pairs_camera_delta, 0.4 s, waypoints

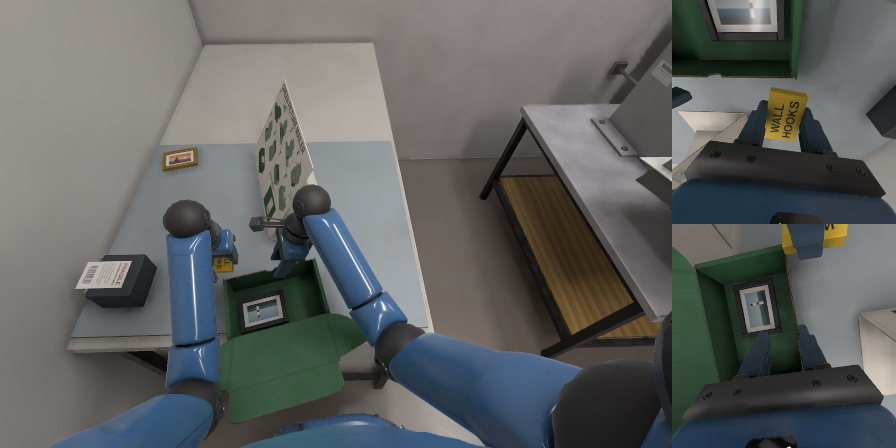R -139 100 782, -41 63 66, -27 -77 57, 40. L -277 85 789, -2 42 91, -100 6 -6, 44. Base. Camera 818, 0 -59 -80

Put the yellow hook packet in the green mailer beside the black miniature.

R: position x=+8 y=-9 z=+23 rotation rx=+1.2 ry=+3.8 rz=-2.7 | L: position x=+0 y=+0 z=+0 grip=-2 | base forward=+0 left=+0 turn_left=+0.0
